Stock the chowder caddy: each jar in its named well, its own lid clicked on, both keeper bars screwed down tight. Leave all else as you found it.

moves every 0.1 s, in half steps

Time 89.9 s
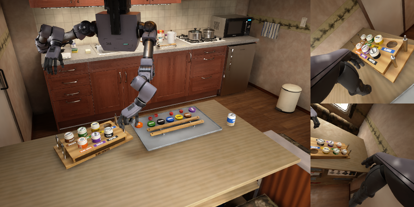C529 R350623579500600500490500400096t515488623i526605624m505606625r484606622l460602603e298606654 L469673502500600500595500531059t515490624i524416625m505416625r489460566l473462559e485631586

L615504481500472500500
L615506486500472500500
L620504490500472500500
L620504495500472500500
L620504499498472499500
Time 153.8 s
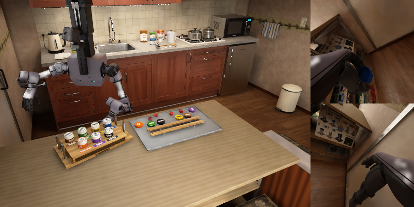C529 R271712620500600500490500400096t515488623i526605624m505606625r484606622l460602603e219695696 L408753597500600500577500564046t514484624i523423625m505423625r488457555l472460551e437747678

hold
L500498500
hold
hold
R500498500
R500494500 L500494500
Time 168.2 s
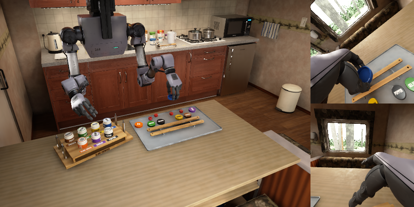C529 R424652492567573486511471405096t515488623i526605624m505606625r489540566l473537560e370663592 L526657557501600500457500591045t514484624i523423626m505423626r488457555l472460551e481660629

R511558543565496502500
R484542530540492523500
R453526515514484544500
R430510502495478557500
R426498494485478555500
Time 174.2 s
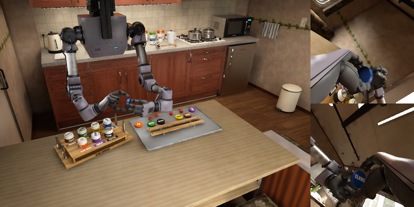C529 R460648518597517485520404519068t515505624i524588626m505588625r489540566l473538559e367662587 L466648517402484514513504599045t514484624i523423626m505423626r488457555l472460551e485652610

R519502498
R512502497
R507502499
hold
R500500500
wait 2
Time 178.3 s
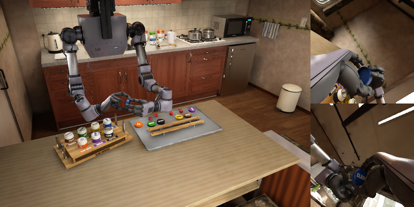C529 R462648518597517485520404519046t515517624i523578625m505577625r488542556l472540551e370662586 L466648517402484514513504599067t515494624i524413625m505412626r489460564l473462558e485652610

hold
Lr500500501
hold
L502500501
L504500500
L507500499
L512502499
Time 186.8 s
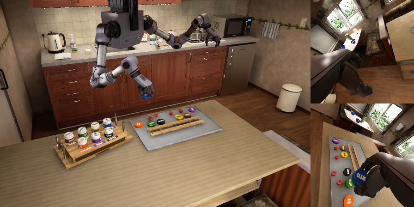C529 R485659565499600499596500471046t515517624i523578625m505577625r488543556l472540551e401652604 L615617712500600500418500558066t515494625i524412625m505413626r489460566l473462559e548624761

R467508485503458499500
R468506483501460498500
R466508482501460498500
R466508479501460498500
R464508478501458498500
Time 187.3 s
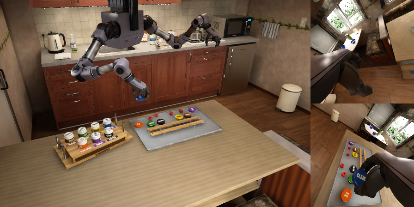C529 R477661561500600500600501504046t515517624i523578625m505577625r488543556l472540551e379630587 L615617712500600500418500558066t515494625i524412625m505413626r489460566l473462559e548624761

R463508480501458498500
R461508479500460500500
R461508479500460500500
R459510479502460501500
R458510476502460501500
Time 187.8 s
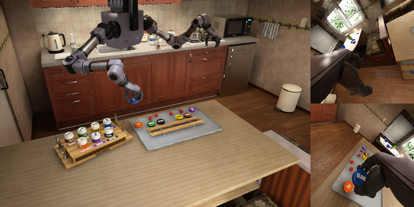C529 R466664555500600500590500543046t515517624i523578625m505577625r488543556l472540551e373615580 L615617712500600500418500558066t515494625i524412625m505413626r489460566l473462559e548624761

R456510477500458500500t502529493i499485498m500484495
R454510476500458500500
R450512474500458500500
R448514473500460500500
R443514471500460500500
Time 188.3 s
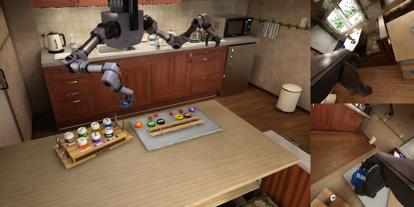C529 R454667549501600500569500573046t514517624i523578626m505577625r488543556l472540551e375614578 L615617712500600500418500558066t515494625i524412625m505413626r489460566l473462559e548624761

R439514469499460502500
R435518465499458502500
R431524463499460502500
R422532459501468503500
R420538458499478502500
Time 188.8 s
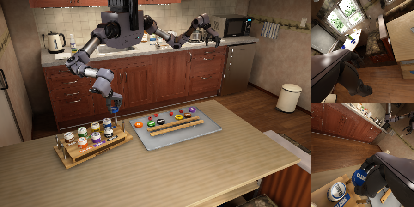C529 R436672540501600500540499592046t514517624i523578626m505577625r488543556l472540551e379616577 L615617712500600500418500558066t515494625i524412625m505413626r489460566l473462559e548624761

R438542468499488502500
R464542483
R487532494
R497520496
R501510498
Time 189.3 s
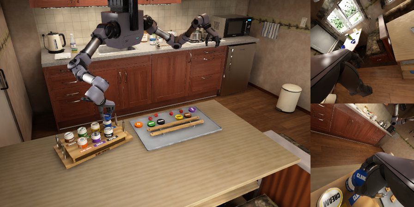C529 R427681536500600500535500594046t514517624i523578626m505577625r488543556l472540551e381620578 L615617712500600500418500558066t515494625i524412625m505413626r489460566l473462559e548624761

hold
hold
hold
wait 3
R499500502492500503500
R500502504484500506500
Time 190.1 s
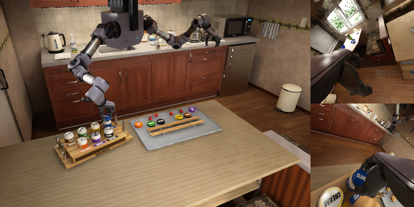C529 R427681536499600498536502593046t514517624i523578626m505577625r488543556l472540551e380620579 L615617712500600500418500558066t515494625i524412625m505413626r489460566l473462559e548624761

R500504509479498508500
R503506508479500508500
R502506505485500504500
R501506503492500503500
R499506497
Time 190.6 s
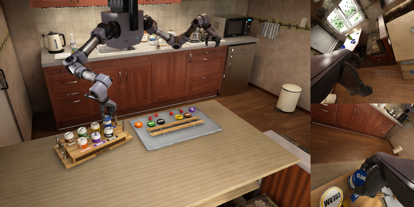C529 R427683537494598484535518592046t514517624i523578626m505577625r488543556l472540551e374616580 L615617712500600500418500558066t515494625i524412625m505413626r489460566l473462559e548624761

R498506495
R495504491504500497500
R497504492509500495500t504529493i499485497
R497504492516500494500
R499506493520500494500
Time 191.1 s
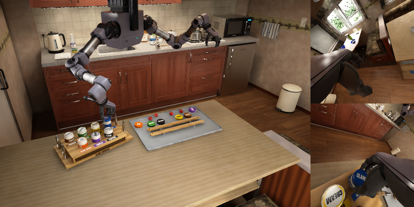C529 R427684535496599488535513593046t515517624i523578626m505577625r488543556l472540551e377619580 L615617712500600500418500558066t515494625i524412625m505413626r489460566l473462559e548624761

R497506496518500495500
R500506500513500495500
R499504502508500497500
hold
hold
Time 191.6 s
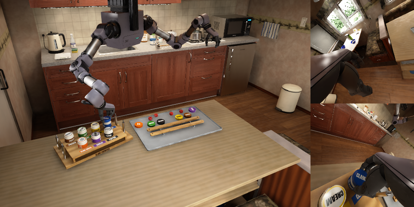C529 R427685535500600500535500594046t515516624i523578625m505577625r488543556l472540551e383623579 L615617712500600500418500558066t515494625i524412625m505413626r489460566l473462559e548624761

hold
R500504500t503533491i499483497m500483495
R500506500t503534490i499482497m500483494
R500508500i499482497
R500508500i499482497
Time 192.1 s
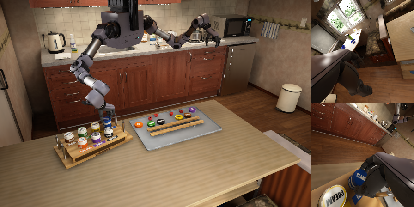C529 R427686535500600500535500594046t515517624i523578626m505577625r488543556l472540551e383623579 L615617712500600500418500558066t515494625i524412625m505413626r489460566l473462559e548624761

R500508500
R500508500
R500508500
hold
hold
R499504502
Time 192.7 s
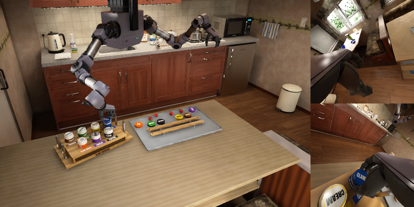C529 R427687535500600500535500594046t515517624i523578626m505577625r488543556l472540551e384624580 L615617712500600500418500558066t515494625i524412625m505413626r489460566l473462559e548624761

R499500502
R499494502
R500490500
R500488500
R500490500
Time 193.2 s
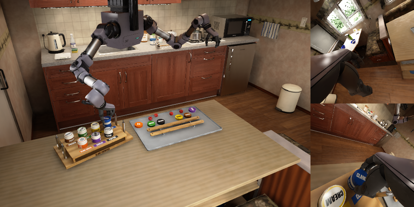C529 R427685535500600500535500594046t515517624i523578626m505577625r488543556l472540551e383623579 L615617712500600500418500558066t515494625i524412625m505413626r489460566l473462559e548624761

hold
R500498500
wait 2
R500502500t502534490i499482496
R500504500
R500506500
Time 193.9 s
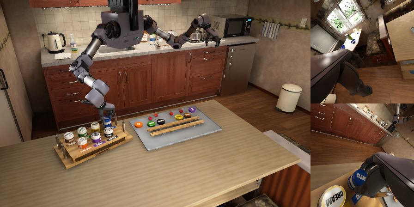C529 R427685535500600500535500594046t514517624i523577625m505577625r488543556l472540551e383623579 L615617712500600500418500558066t515494625i524412625m505413626r489460566l473462559e548624761

R500508500
R500508500
hold
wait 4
R500502500
hold
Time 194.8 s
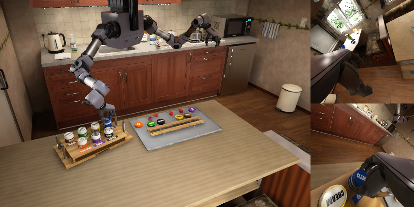C529 R427686535500600500535500594046t514517624i523577625m505577625r488543556l472540551e384624580 L615617712500600500418500558066t515494625i524412625m505413626r489460566l473462559e548624761

Rt503526494i499487498m500486496
Rt501509499i500495500m500495499
Rt500499500i500501500m500501500
hold
Ri500501500m500501500
Rt500500499i500501500
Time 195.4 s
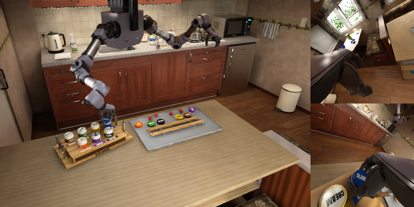C529 R427686535500600500535500594050t514514624i523579626m505579625r488543556l472540551e384624580 L615617712500600500418500558066t515494625i524412625m505413626r489460566l473462559e548624761

Rt500498500i500503500m500503500
Rt501493500i501507500m500507500r500499503l500499502
Ri501506500m500508500r500497506l500499504
Rt501497500i500503500m500504500r500497506l500499505
Ri500499500m500500501r500498506l500499505
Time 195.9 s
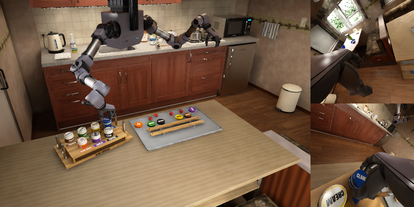C529 R427686535500600500535500594063t515508624i524586626m505586625r489540561l473539555e384624580 L615617712500600500418500558066t515494625i524412625m505413626r489460566l473462559e548624761

Rm500498500r500499505l500499504
Rt500501500m500498500l500499504
Rr500500502
R500496500
R500480500
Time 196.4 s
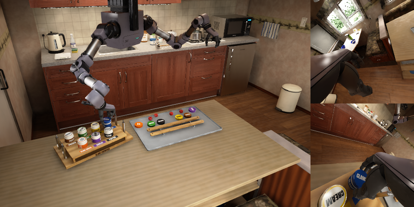C529 R427686535500600500535500594060t515509624i524584626m505584625r489540566l473538560e384624579 L615617712500600500418500558066t515494625i524412625m505413626r489460566l473462559e548624761

R503462499
R507454499
R511460501
R508476502
hold
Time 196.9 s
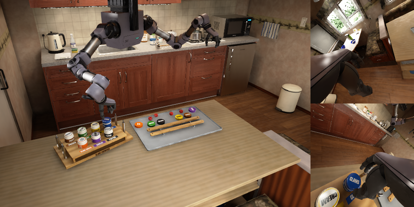C529 R428677535500600500535500594060t515509624i524584626m505584625r489540566l473538560e380618577 L615617712500600500418500558066t515494625i524412625m505413626r489460566l473462559e548624761

hold
hold
Rt505503501i500503500m500501500
Rt529517500i502518497m500512502r500499507l500499501
Rt550541487i504537489m500536498r500508533l500499514
Rt550563469i505548478m500550491r497549553l496523540
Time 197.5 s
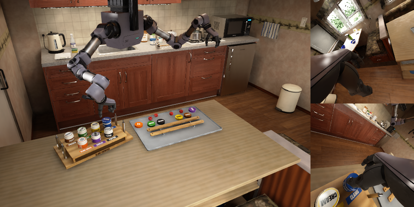C529 R428677535500600500535500594061t554533620i526610620m505607627r489540586l473536567e381618577 L615617712500600500418500558066t515494625i524412625m505413626r489460566l473462559e548624761

Rt522573455i504540476m500549482r492593533l487567537
Rt491559461i503523482m500531483r492593503l483583511
Rt484533478i501510490m500513490l486563487
Rt489511494i500500501m500502498r498516490
Rt498493506i497478519m500477513r500496503l499505495
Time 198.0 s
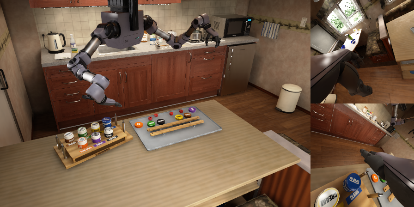C529 R428677535500600500535500594028t560601577i530641600m505646609r481638604l456620587e381618577 L615617712500600500418500558066t515494625i524412625m505413626r489460566l473462559e548624761

Rt493479512i494445530m500431513r504457517l504480513
Rt482465511i492423524m500404480r508415498l513439512
Rt469456502i493427508m500423455r507413462l516423485
Rt471463495i496453497m500464454r504445450l512441462
Rt479475493i498479496r501483465l505474461
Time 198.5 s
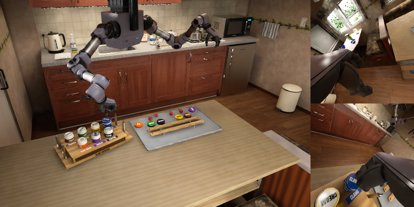C529 R428677535500600500535500594000t532556586i521554627m505545582r489542581l472542581e381618577 L615617712500600500418500558066t515494625i524412625m505413626r489460566l473462559e548624761

Rt491490496m500499492
Ri500497499r500499494l500499493
R500506500t499499498r500500495l500500497
R500516500t499499498r500501496
R501524503
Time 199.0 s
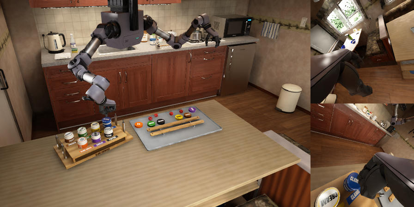C529 R428679535500600500535500594000t523544582i520548625m505544574r489540567l473537560e381619578 L615617712500600500418500558066t515494625i524412625m505413626r489460566l473462559e548624761

R502526501t499500499
R500524500t499500499
R500520500
R498516499
R500520500
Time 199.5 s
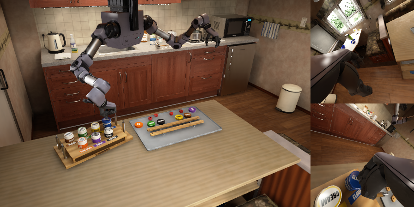C529 R429683535500600500535500594000t522544580i520547625m505544574r489540566l473537559e384622579 L615617711500600500418500558066t515494625i524412625m505413626r489460566l473462559e548624761

R499526502
R499528502
R499532502
Ri500501500
hold
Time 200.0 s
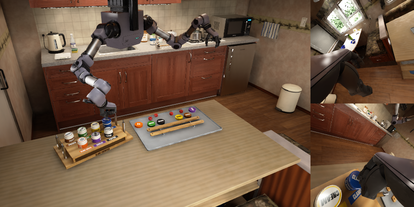C529 R429683535499600501535499594000t522544580i520547624m505544574r489540566l473537559e385623579 L615617711500600500418500558066t515494625i524412625m505413626r489460566l473462559e548624761

R496528503
R497522501i500501501
R497512501
R497502501i500502501
R499488502i500501500
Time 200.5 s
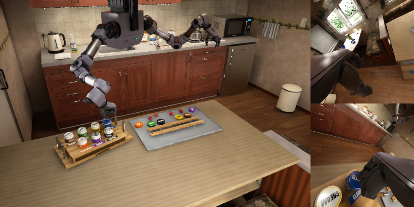C529 R429683535500600501535500594000t522544580i520547625m505544574r489540566l473537559e384623579 L615617712500600500418500558066t515494625i524412625m505413626r489460566l473462559e548624761

R498478499
R500472500
R500478500i500499500
R500484500i500498499
R500490500i500498500
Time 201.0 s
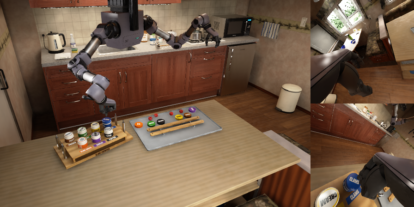C529 R429677535500600500535500594000t522544580i520546624m505544574r489540566l473537559e381619578 L615617712500600500418500558066t515494625i524412625m505413626r489460566l473462559e548624761

Ri500501500
Ri500501501
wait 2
Rt499500502i500503501
Rt499499515i502517504m500501511
Rt496483537i503538504m500514534
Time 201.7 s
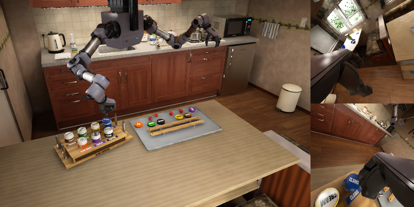C529 R429677536500600500535500594000t521544584i521551626m505543576r489540566l473537559e380618577 L615617712500600500418500558066t515494625i524412625m505413626r489460566l473462559e548624761

Rt495455542i505548501m500544548
Rt495448528i504542496m500558539
Rm500544517
Rt499480498i501511497m500526502
Rt500492498m500511499
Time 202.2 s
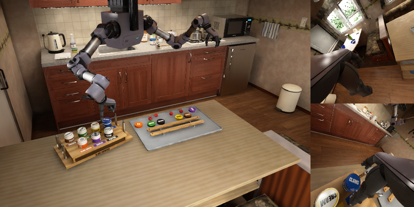C529 R429677536500600500535500594094t515492624i526602626m505600625r489540566l473537559e381618577 L615617712500600500418500558066t515494625i524412625m505413626r489460566l473462559e548624761

hold
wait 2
Rt500508501i500497501m500496500
Rt500511501i499493501m500492500
Rt500513501i499490501m500489500
Rt500512500i499490500m500489500
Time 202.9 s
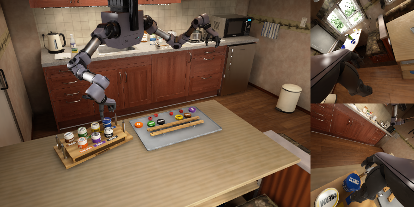C529 R429677536500600500535500594082t515500624i525597626m505597625r489540566l473537559e381618577 L615617712500600500418500558066t515494625i524412625m505413626r489460566l473462559e548624761

Rt500511500i499490500m500489500
Rt500506500i499490500m500489500
Rt500504500i500495500m500495500
Ri500496500m500495500
Rt500503500i500501500m500499500
Rt500509500i500497500m500496500r500500498l500500499
Rt499501500m500499500r500499500l500501500
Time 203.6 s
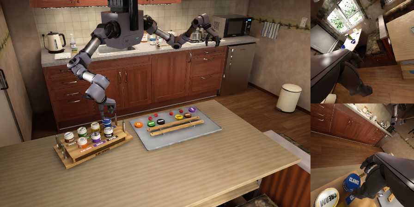C529 R429677536500600500535500594060t516511624i524587626m505585625r489540566l473537559e381618577 L615617712500600500418500558066t515494625i524412625m505413626r489460566l473462559e548624761

Rt500504500m500497500r500500499
Rt500496500m500500501r500500501l500500501
Rt500497500m500500501
Rm500501500
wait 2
R496502498
R492506498
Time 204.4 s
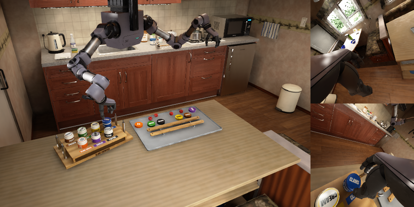C529 R428677535500600500535500594059t515510624i524584626m505584625r489540566l473538560e380618578 L615617712500600500418500558066t515494625i524412625m505413626r489460566l473462559e548624761

R490512498
R492516498
R496522500
R498524499
R500524500
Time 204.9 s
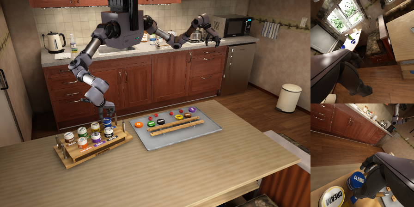C529 R427682535500600500535500594059t515510624i524584626m505584625r489540566l473538560e382621578 L615617712500600500418500558066t515494625i524412625m505413626r489460566l473462559e548624761

R502522501t500502500i500499500m500498500
R500518500t500505500i500495500m500495500
R500512500t500509500i499492500m500491500
Rt500511500i499490500m500489500
Rt500506500m500496500
Rt501509498i500496499m500496498r500500499l500500499
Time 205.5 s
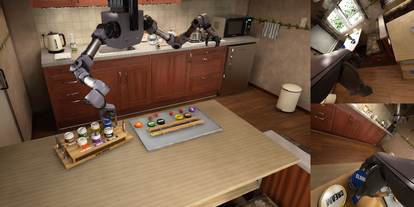C529 R427686535500600500535500594048t515515625i523578626m505578626r489540566l473538560e383623579 L615617712500600500418500558066t515494625i524412625m505413626r489460566l473462559e548624761

Rt502521496i499491498m500492497r500500497l500500497
Rt502529493i499487498m500487496
Ri499486498r500500497
Rt502529493i499484497m500485496r500500497l500500498
Rl500500498
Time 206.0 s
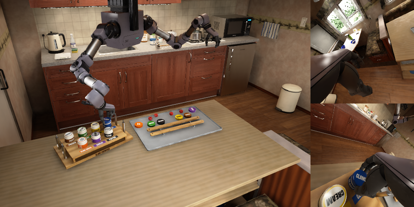C529 R427686535500600500535500594046t514517624i523578625m505578625r489540563l473538557e383623579 L615617712500600500418500558066t515494625i524412625m505413626r489460566l473462559e548624761

R500498500r500500497l500500498
R500496500r500500497l500500498
R501494498
R501492498t504529492r500501497l500501498
R500492500
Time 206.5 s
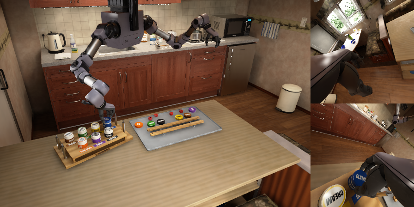C529 R427685535500600500535500594046t514517624i523578625m505577625r489540558l473538554e383623579 L615617712500600500418500558066t515494625i524412625m505413626r489460566l473462559e548624761

R500494500
R500496500t504529493r500501499l500501498
hold
hold
hold
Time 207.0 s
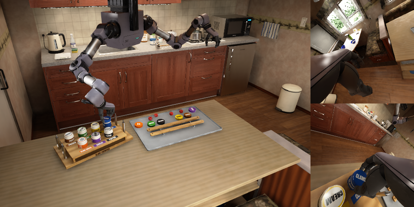C529 R427684535500600500535500594046t515516624i523578625m505577625r488542556l472539551e383622579 L615617712500600500418500558066t515494625i524412625m505413626r489460566l473462559e548624761

R500504500
R500508500
R500512500
R500514500t502522495i499489498m500489497r500501500l500501500
R500510500t500508499i500496499m500496499
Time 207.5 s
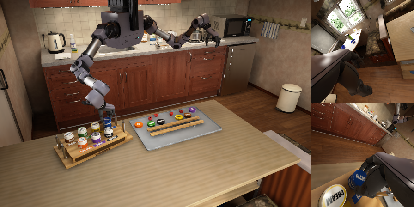C529 R427686535500600500535500594046t515516624i523578625m505577625r488542556l472539551e384624579 L615617712500600500418500558066t515494625i524412625m505413626r489460566l473462559e548624761

R498506499t500499500i500501500m500501500r500499500l500499500
R497506501r500499500l500499500
Rt500499500
R499502502t500499500i500501500m500501500
R500494500t501497500i500503500m500503500
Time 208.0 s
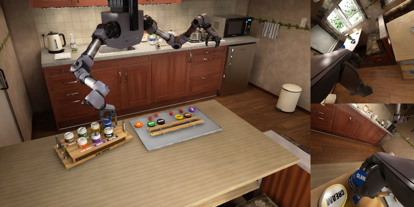C529 R427687535500600500535500594050t515514624i523580625m505579625r488542556l473539551e384624580 L615617712500600500418500558066t515494625i524412625m505413626r489460566l473462559e548624761

R503474499t501493500i501507500m500507500r500499503l500499502
R507452499t500495500i500505500m500505500r500499505l500499505
R529432496500504500500i500502500m500502500r500499507l500499506
R555424497500510500500t499500500i500499500r500499506l500499505
R587436499500522500500r500500505l500500504
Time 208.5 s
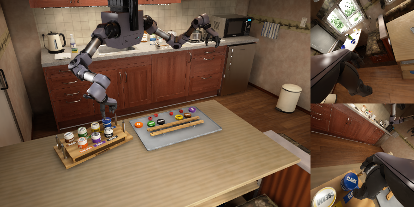C529 R433674535500600500538500593061t515509624i524585625m505584625r489540563l473538557e383619577 L615617712500600500418500558066t515494625i524412625m505413626r489460566l473462559e548624761

R603462502500530500500t500501500r500500503
R615492510501530498500
R618508513501526498500
R616520522500520500500
R612526526500512500500
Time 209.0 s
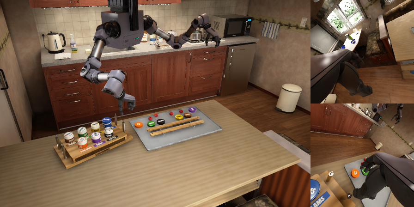C529 R461671537500600500558500581060t515509624i524584625m505584625r489540566l473538559e401630578 L615617712501600500418500558066t515494625i524412625m505413626r489460566l473462559e548624761

R608530533
R604530538
R602532546498494499500
R597532552498488499500
R596536559498480499500
